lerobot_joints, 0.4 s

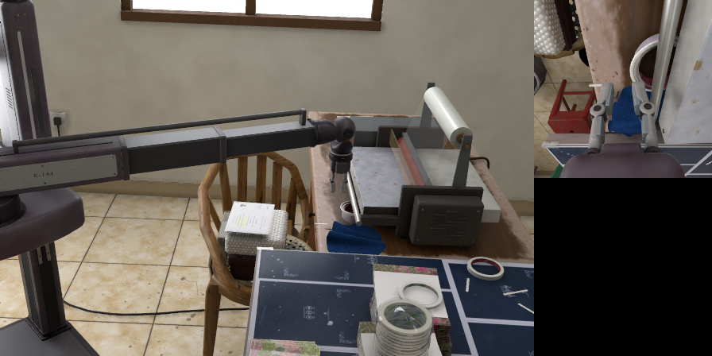R joints -69 241 245 0 -90 110, 398 902 63, 0 1 -100, 66 75 1, 20. Torso joints 478. Camera 1534 -419 976, -66 60 -46, 66 75 3
{"j1.pos": -68.9, "j2.pos": 241.0, "j3.pos": 244.9, "j4.pos": -0.1, "j5.pos": -89.6, "j6.pos": 110.0, "grip.pos": 28, "t1.pos": 478.4}

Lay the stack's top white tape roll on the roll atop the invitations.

{"j1.pos": -68.9, "j2.pos": 241.0, "j3.pos": 244.9, "j4.pos": -0.1, "j5.pos": -89.6, "j6.pos": 110.0, "grip.pos": 28, "t1.pos": 456.4}
